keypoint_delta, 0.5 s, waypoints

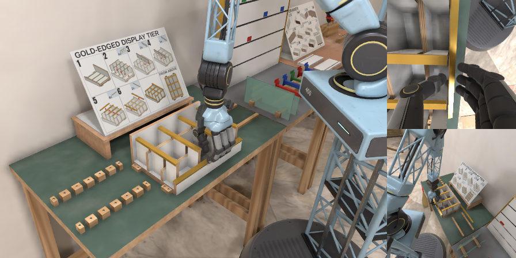R 78 682 915, 1 100 -1, 72 -1 -70, 22, tips 0 -24 175, 30 22 178, 0 22 178, -30 22 178. Base. Camera 768, 2 55 84, 100 -3 0

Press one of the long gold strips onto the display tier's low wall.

R500500500496500503503500497t500500500i500499500m500500500r500500500 B500500500
